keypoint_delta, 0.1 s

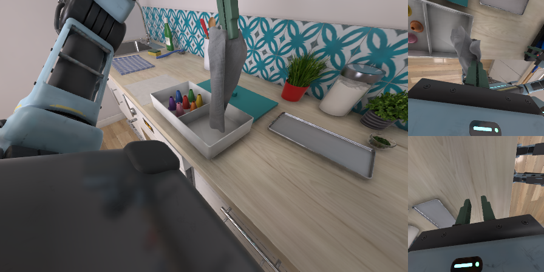R 329 207 28, -10 99 12, -76 0 -65, 24. L 52 50 333, 22 93 -28, 59 -36 -72, 3. Base. Head 49 46. Camera 1245, 0 72 70, 100 0 0

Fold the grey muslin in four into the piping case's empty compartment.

R500500500 L504478496501500499506497493 B500500500
